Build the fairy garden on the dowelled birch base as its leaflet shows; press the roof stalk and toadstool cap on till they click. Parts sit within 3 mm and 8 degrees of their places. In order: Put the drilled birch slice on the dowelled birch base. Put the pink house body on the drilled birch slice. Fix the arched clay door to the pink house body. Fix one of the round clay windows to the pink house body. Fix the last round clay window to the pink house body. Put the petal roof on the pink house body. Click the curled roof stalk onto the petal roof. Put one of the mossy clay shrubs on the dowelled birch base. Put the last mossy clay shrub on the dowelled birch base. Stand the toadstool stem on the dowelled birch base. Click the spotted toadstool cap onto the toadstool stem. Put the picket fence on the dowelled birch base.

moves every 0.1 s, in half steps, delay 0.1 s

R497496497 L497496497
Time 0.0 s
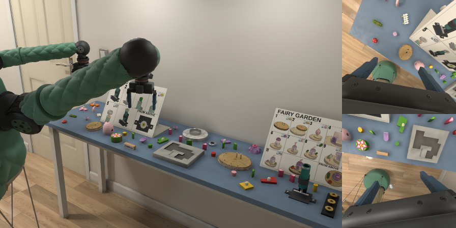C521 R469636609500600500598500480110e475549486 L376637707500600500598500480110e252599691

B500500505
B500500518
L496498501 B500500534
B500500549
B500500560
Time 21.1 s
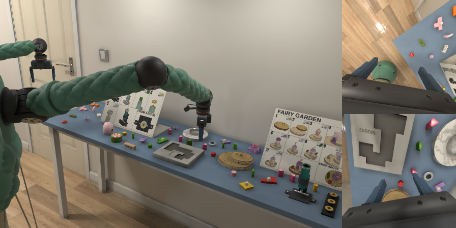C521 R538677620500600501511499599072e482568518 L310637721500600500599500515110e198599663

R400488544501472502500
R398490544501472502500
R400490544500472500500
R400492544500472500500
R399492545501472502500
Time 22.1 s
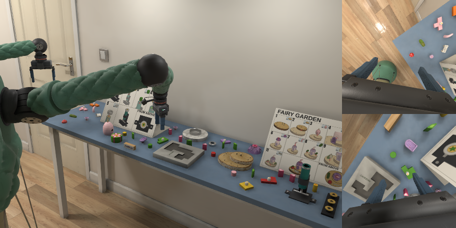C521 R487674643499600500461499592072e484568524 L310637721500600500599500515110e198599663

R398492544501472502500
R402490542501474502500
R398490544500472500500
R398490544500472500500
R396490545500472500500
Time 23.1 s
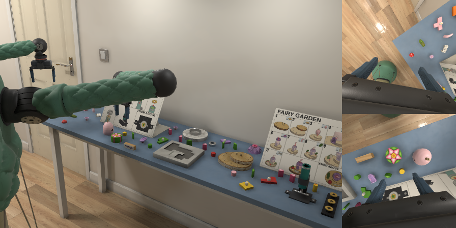C521 R433670667500600500420500560072e493588556 L310637721500600500599500515110e198599663

R406492541500474500500
R425500533500478500500
R447508522500484500500
R471514509
R489516499501496502500
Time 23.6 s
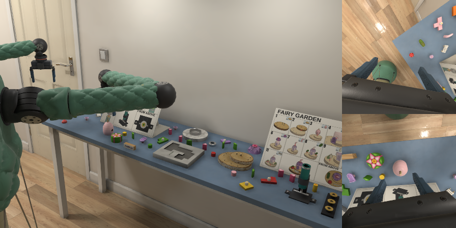C521 R414671676500600499410500544072e494607577 L310637721500600500599500515110e198598663

R497510497
hold
hold
hold
hold
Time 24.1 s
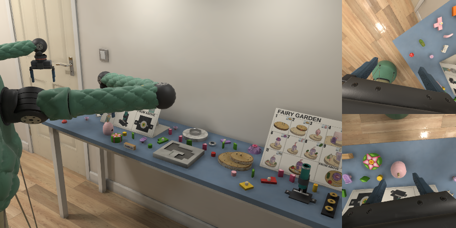C521 R413673676499600500410499543072e493609578 L310637721500600500599500515110e198598663

hold
hold
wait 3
R500510497
R500524494500500497500
R500538494
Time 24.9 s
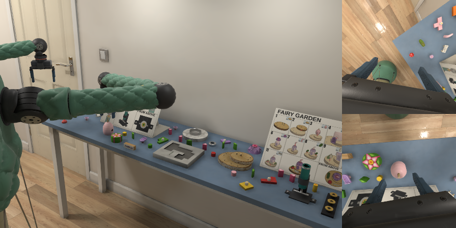C521 R413675676499600500410499543072e493609578 L310637721500600500599500515110e198598663

R497546497
R499550498
R499552498
R499552498
R499548498
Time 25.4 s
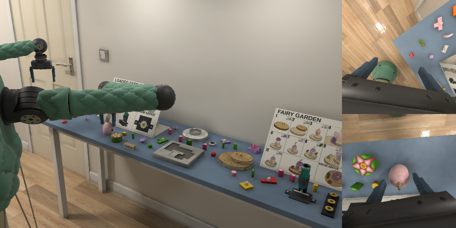C521 R413689675500600499410500543072e493611580 L310637721500600500599500515110e198598663

R499538496
R500524497
R499510498
hold
hold
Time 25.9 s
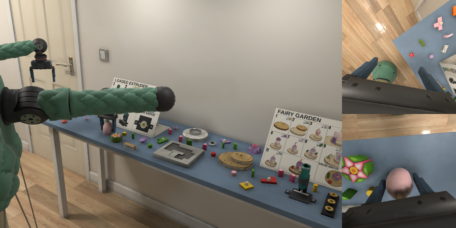C521 R413697675500600500410500543072e493613581 L310637721500600500599500515110e198598663

R499496498500500500496
hold
R499496498500500500496
R497496497500500500496
hold
R500496497502500499496
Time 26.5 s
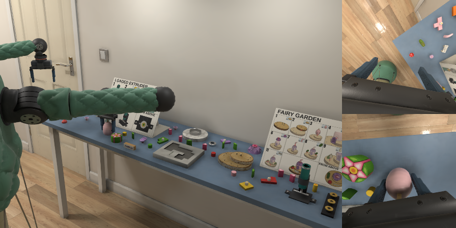C521 R413697676500600499410500543064e493613581 L310637721500600500599500515110e198598663

hold
R499496498500500500496
hold
R499496498500500500496
hold
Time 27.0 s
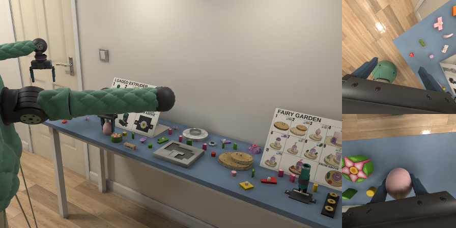C521 R413697675500600500410500543056e493613581 L310637721500600500599500515110e198598663

R499496498500500500496
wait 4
R497486497
R500470497
R504446499500508500500
R510424499500516500500
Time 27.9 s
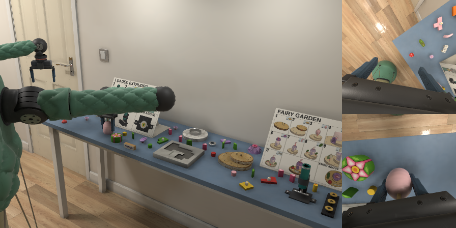C521 R414694676500600500410500543056e493613581 L310637721500600500599500515110e198598663

R518406503502528499500
R527400503500534500500
R531398505500538500500e502492487
R532396507500540500500
R531398505500538500500
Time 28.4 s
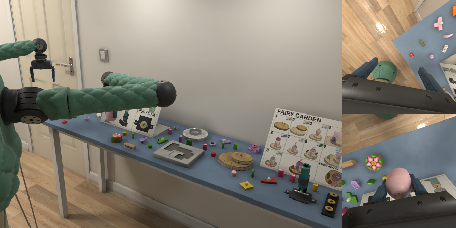C521 R420668677500600500426500567056e494605574 L310637721500600500599500515110e198599663

R532398504500538500500
R538400501500538500500
R546402498499538498500
R557410490499540498500
R568418484500540500500
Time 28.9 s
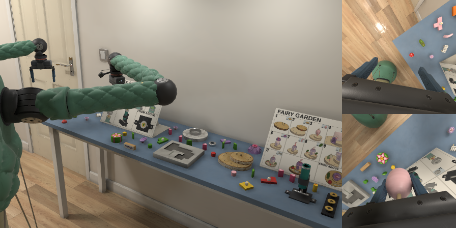C521 R430645678500600500451500587056e494601570 L310637721500600500599500515110e198599663

R578430477500538500500e500476460
R584438472500538500500
R584450469499538498500
R590456467499540498500
R591464464500538500500
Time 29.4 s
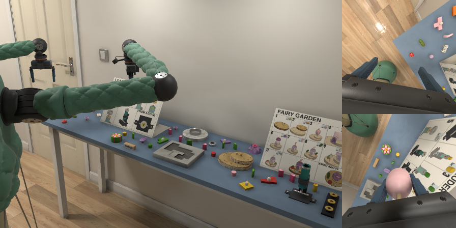C521 R451628673499600499486501599056e494591555 L310637721500600500599500515110e198599663

R595468460500538500500
R594476459499538498500
R595480457500540497500e490478458
R597484456500540497500
R597486456500540500500
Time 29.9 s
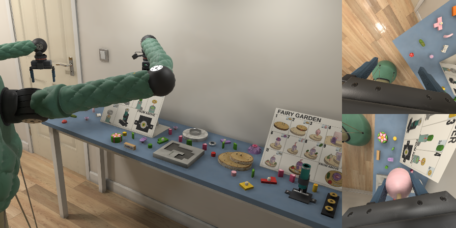C521 R477621663499600499522501597056e490581538 L310637721500600500599500515110e198599663

R592490457500538500500
R594492456499538498500
R596494455499540498500
R593496454499538498500
R591500453499538498500
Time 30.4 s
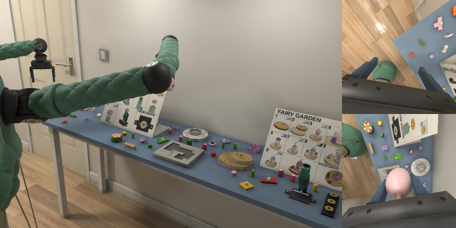C521 R503620652499600499556502583056e487575527 L310637721500600500599500515110e198599663

R596502452500540497500
R591506453500538497500
R593506452499538498500
R593510452500538500500
R589514453500538500500
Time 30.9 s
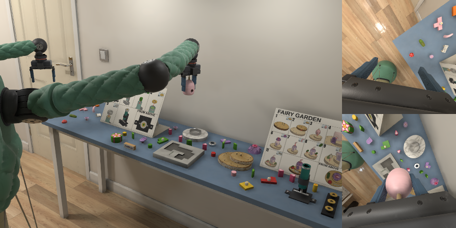C521 R529622640499600498582502557056e485572522 L310637721500600500599500515110e198599663

R589520450499540498500
R587524451499540498500
R586530450499540498500
R583536449499540498500
R577544449499538498500
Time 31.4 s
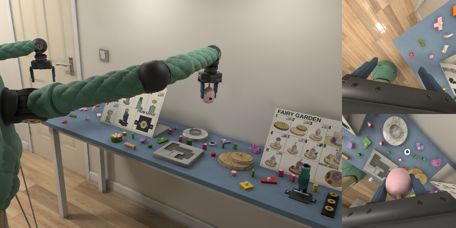C521 R554629628498600498597503524056e485573522 L310637721500600500599500515110e198599663

R573550450499538498500
R566558451499538498500
R559566452499538498500
R549572455500538497500
R545580454499540498500
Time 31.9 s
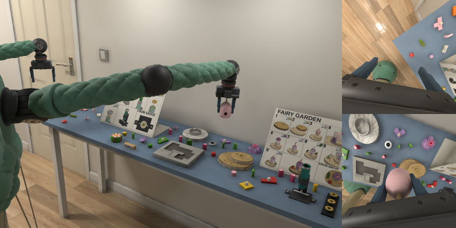C521 R573644616497600498599502488056e487577524 L310637721500600500599500515110e198599663

R540580455499538498500
R539582456499538498500
R540578458499538498500
R537576460499536498500
R528564468499530498500
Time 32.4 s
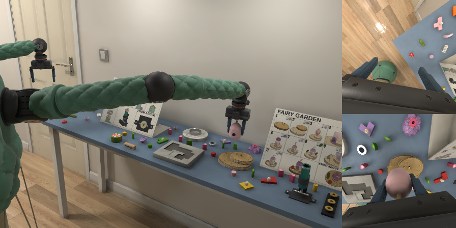C521 R585667604497600498588501453056e490585527 L310637721500600500599500515110e198599663

R517552477499524498500
R506536489
R502522493500504500500
R497508497
hold
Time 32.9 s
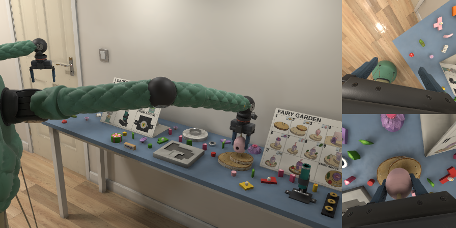C521 R590681599497600497579501438056e491590530 L310637721500600500599500515110e198599663

hold
hold
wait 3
R500502500
R500508500
R500510500
